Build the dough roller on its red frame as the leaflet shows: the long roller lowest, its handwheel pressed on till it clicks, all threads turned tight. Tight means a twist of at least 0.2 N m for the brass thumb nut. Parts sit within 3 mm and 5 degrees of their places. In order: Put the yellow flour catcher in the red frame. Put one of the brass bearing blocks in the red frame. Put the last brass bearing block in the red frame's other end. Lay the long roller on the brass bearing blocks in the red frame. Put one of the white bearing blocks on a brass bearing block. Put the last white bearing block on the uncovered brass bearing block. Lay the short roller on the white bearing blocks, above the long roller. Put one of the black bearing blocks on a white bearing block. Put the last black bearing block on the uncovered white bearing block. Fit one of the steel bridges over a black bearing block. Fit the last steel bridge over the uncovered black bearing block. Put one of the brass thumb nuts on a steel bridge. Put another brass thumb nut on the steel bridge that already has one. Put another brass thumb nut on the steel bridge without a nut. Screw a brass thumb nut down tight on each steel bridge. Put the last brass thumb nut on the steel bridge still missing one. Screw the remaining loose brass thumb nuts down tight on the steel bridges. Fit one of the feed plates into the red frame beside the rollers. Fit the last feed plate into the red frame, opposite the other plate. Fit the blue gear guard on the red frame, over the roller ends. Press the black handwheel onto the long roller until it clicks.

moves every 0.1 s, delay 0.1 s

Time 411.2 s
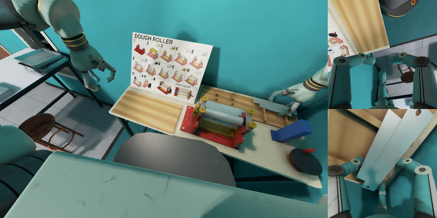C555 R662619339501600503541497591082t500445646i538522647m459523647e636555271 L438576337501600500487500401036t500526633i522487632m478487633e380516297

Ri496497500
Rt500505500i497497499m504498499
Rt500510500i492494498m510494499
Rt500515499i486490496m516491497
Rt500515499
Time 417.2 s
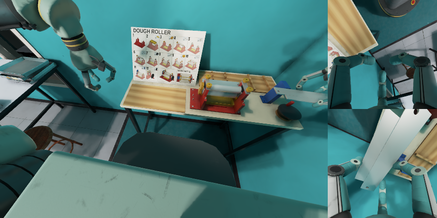C555 R651581327503600506518494598068t500445646i528518646m468519646e643538255 L438576337501600500487500401036t500526633i522487632m478487633e379516297

R447498488506447494500t500518499i490492496m510494497
R446498488505447492500
R447499488505447491500
R446499488505446491500
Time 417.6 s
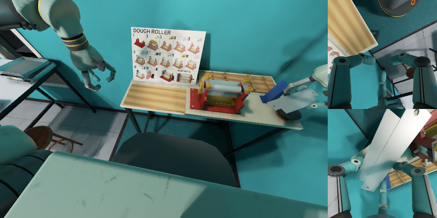C555 R635581324504599514463489592065t500446646i526520645m472521645e645539248 L438576337501600500487500401036t500526633i522487632m478487633e380516297

R447498488505447490500i494490497m504491498
R447498488504447488500
R447499489504448487500
R447501492504448486500e498494509
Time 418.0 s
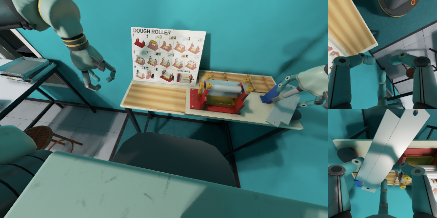C555 R619581321505597522417492556064t500446647i525520645m473521645e645540246 L438576338501600500487500401036t500526633i522487632m478487633e380516297

R448504497504448485500
R450507503504448484500i495489497m503490498
R452511509504448483500
R454514515504449482500
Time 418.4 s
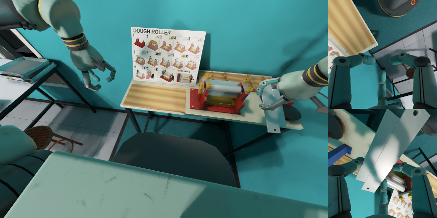C555 R603582320506595530400506503064t500446647i525520645m473521645e644538250 L438576338501600500487500401036t500526633i522487632m478487633e380516297

R454516518503449481500
R455517520503450480500
R454517521503450479500e478492546
R455517521504451478500
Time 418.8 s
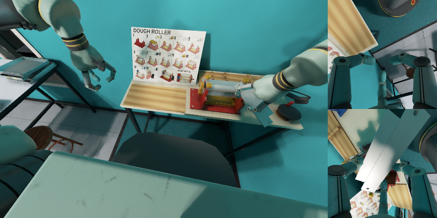C555 R589587325507593537417526451064t500446647i525520645m473521645e640537261 L438576338501600500487500401036t500526633i522487632m478487633e380516297

R457517520504453478500i496488497m503489498
R461516518504457479500
R468516515503465482500i494490497m505492498
R475515511502473486500
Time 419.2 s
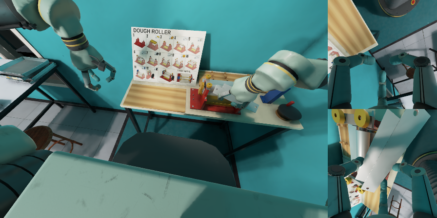C555 R575593332508590544460543419064t500446647i525520645m473520645e633535275 L438576337501600500487500401036t500526633i522487632m478487633e380516297

R485514506501483492500
R493512502
R498507500501497499500
hold
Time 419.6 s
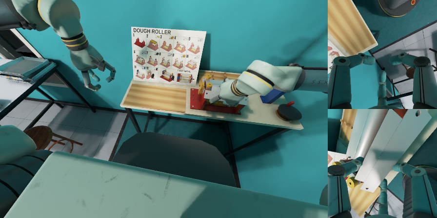C555 R569598336508588547485547413063t500447647i524521645m474520645e629535281 L438576337501600500487500401036t500526633i522487632m478487633e380516297

Rt500515498i491490497m508492498
Rt500512498i490493497m509494498
R500500499t500510498i491494498m509495498
Rt500508499i492495499m508495499
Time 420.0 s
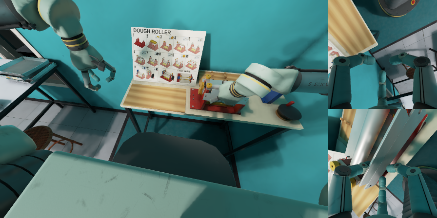C555 R569599336508588548486548414031t500468644i515509642m482511642e629536282 L438576337501600500487500401036t500526633i522487632m478487633e380516297

Rt500495503i509505506m492504505
Ri505503506m495503505
Ri503502504m498501503
Ri498499501m502499501
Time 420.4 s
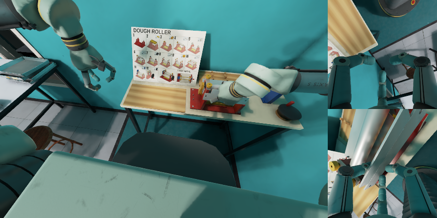C555 R569599336508588548486548413032t500468646i516509645m481511645e629536282 L438576337501600500487500401036t500526633i522487632m478487633e380516297

Ri496498500m503498500
Rt500506500i510505500m494504500
R502498499498500500500i513507500
R503497499495500501500i511505500
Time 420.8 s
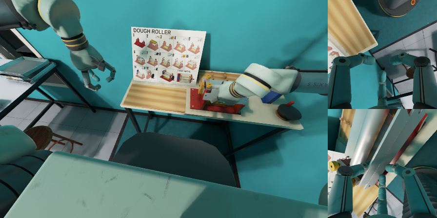C555 R569599336508588548486548413031t500468647i515509647m482510646e629536282 L438576337501600500487500401036t500526633i522487632m478487633e380516297

R506495499490500502500i503502500
R508494500487500502500t500501500i499499500m500499500
R509493500483500503500t500507498i490495497m508495497
R510493500481499503500t500504500i496498500m503498500
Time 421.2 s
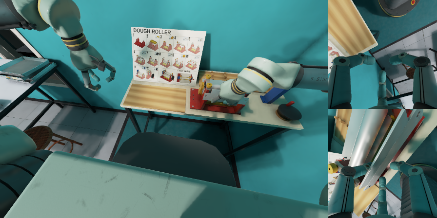C555 R570598336507591540485541410040t500472647i525514647m477514646e629535281 L438576337501600500487500401036t500526633i522487632m478487633e380516297

R510492500480499503500t500504499i495497499m504498499
R511492499480499503500t500499501i502501501m498502502
R510493499480500503500t500502499i498498499m502499499
R510493499482500503500t500508497i490494496m509494496
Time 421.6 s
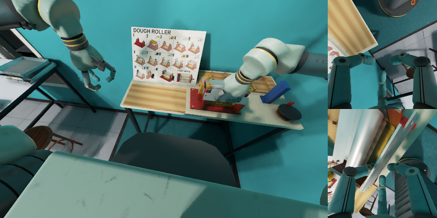C555 R573597335504598521485521403029t500477646i519511646m481511646e628532282 L438576337501600500487500401036t500526633i522487632m478487633e380516297

R508495500485500503500t500503501i498499501m502499501
R506495499489500502500t500504499i495497498m506497498
Rt500511495i486492493m514492493
Rt500499501i503502502m497501502
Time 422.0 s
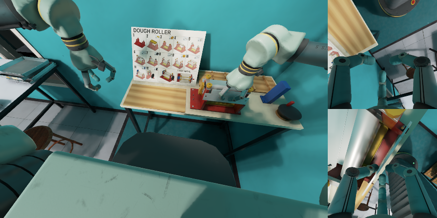C555 R576595335500600503485503401019t500481646i515508645m485509645e626531284 L438576337501600500487500401036t500526633i522487632m478487633e380516297

R501499499499500500500
Rt500493503i504502505m491505505
hold
Ri496497500
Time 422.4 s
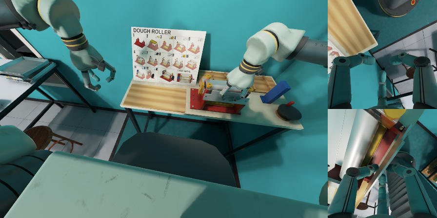C555 R576595335500600500485500401021t500481646i515509647m484509646e626530285 L438576337501600500487500401036t500526633i522487632m478487633e380516297

Ri495497499
Ri495497500
Ri496498500
Ri495498500
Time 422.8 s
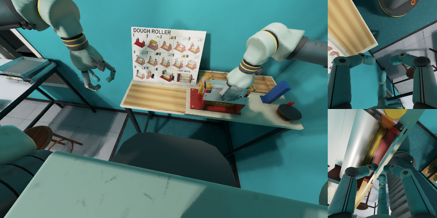C555 R576595335500600500485500401018t500479647i510505647m483510647e626530285 L438576337501600500487500401036t500526633i522487632m478487633e380516297

Ri495497500
Rt500507498i492495495m509495496
Rt500515494i484490488m519489490
Rt500521489i478487480m526485482
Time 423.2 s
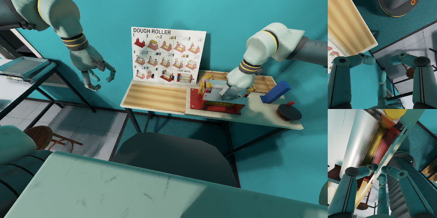C555 R576595335500600500485500401011t500481646i503502646m485509646e626530285 L438576337501600500487500401036t500526633i522487632m478487633e380516297

Ri481489483m521488485
Rt500517491i480488483
hold
hold
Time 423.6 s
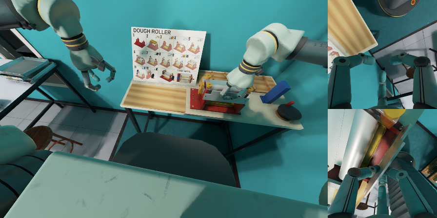C555 R576595335500600500485500401000t500486644i501501643m491504643e625530285 L438576337501600500487500401036t500526633i522487632m478487633e380516297

hold
R500491498
R500484496
R500475495
R502468495
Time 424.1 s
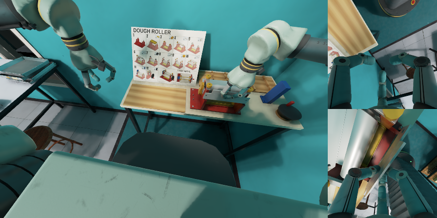C555 R576593334500600500485500401000t500487644i501501644m491504643e625530284 L438576337501600500487500401036t500526633i522487632m478487633e380516297

R503458495m520489486
R505450495
R505450495
R505456495
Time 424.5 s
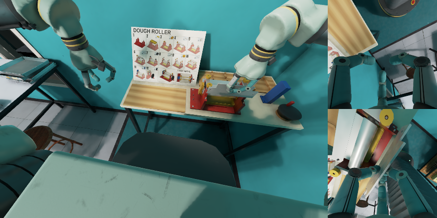C555 R577580333500600500485500401000t500487644i501501644m491504643e625523282 L438576337501600500487500401036t500526633i522487632m478487633e380516297

R504468496
R502478497
R501488498
hold
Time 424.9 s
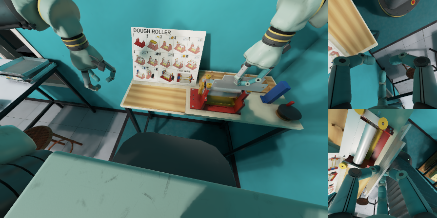C555 R578571332500600500485500401000t500487644i501501644m491504643e625517280 L438576337501600500487500401036t500526633i522487632m478487633e380516297

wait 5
R501499499
hold
hold
B503498500
B512491502
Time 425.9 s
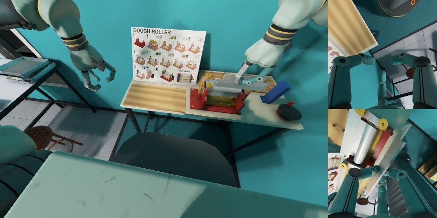C555 R578570333500600500485500401000t500487644i501501644m491504643e625516279 L438576337501600500487500401036t500526633i522487632m478487633e380516297

B525482503
B537473505
B545467505
B547465506
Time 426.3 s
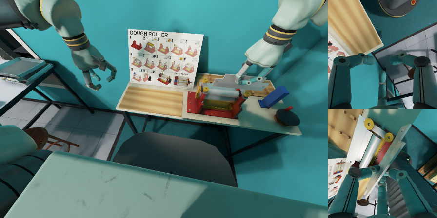C555 R580570333500600500485500401000t500487644i501501644m491504643e624517279 L439576338501600500487501401036t500526633i522487632m478487633e380516297

B544468505
B536474505
B524483503
hold
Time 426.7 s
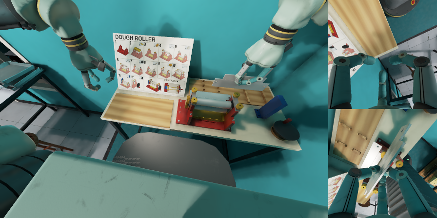C556 R578571332499600500485500401000t500487644i501501644m491504643e622516276 L438576336500600500487500401036t500526633i522487632m478487633e377516294

hold
hold
hold
hold
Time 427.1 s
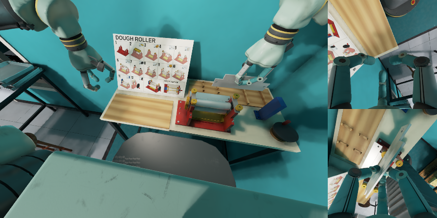C555 R578569332500600500485501401000t500487644i501501644m491504643e626516280 L438576337501600501487501401036t500526633i522487632m478487633e380517297

hold
hold
hold
hold
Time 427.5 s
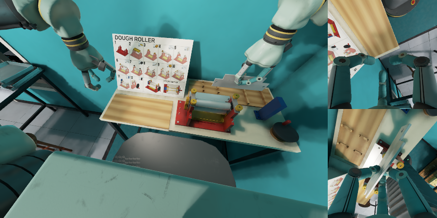C556 R578570332500600500485500401000t500487644i501501644m491504643e624516279 L438576337501600500487500401036t500526633i522487632m478487633e380516296

hold
hold
R501499500
hold
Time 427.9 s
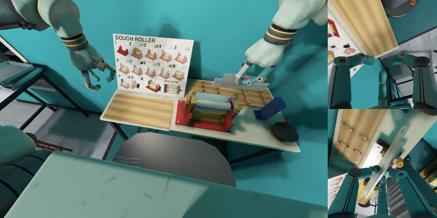C555 R579570333500600500485500401000t500487644i501501644m491504643e625516279 L438576337501600500487500401036t500526633i522487632m478487633e380516297

hold
R507500500
R517504502499500500500
R534509507497501500500
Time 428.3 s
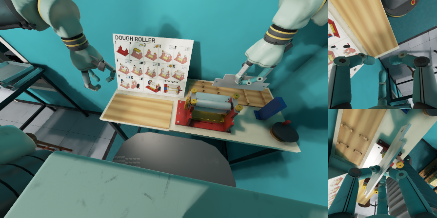C555 R579570333500600500485500401000t500487644i501501644m491504643e625516279 L438576337501600500487500401036t500526633i522487632m478487633e380516297

R551515511495501501500
R565519515494501501500
R573521516493501501500
R577524517493501500500
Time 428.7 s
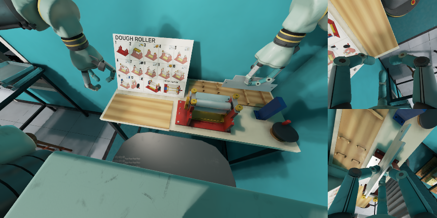C555 R594575336499600495484495401000t500487644i501501644m491504643e628519277 L438576337501600500487500401036t500526633i522487632m478487633e380516297

R577526517493501500500
R574533516493501500500
R569541516493501500500
R560547513493501500500
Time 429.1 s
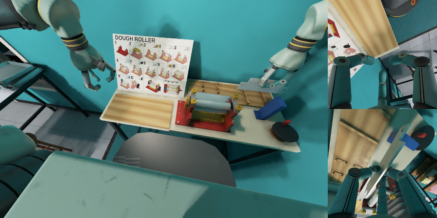C555 R618584342498599486483486402000t500487644i501501644m491504643e628523279 L438576337501600500487500401036t500526633i522487632m478487633e380516297

R550549511494501500500
R536545508496501500500
R522540504
R511530502499500499500
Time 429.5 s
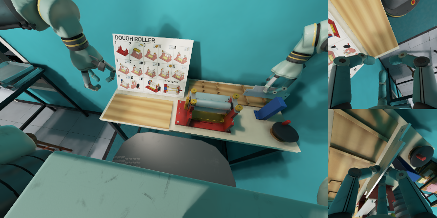C555 R633599345497598479482479404000t500487644i501501644m491504643e624532287 L438576337501600500487500401036t500526633i522487632m478487633e380516296

R504521500
R501512499
hold
hold
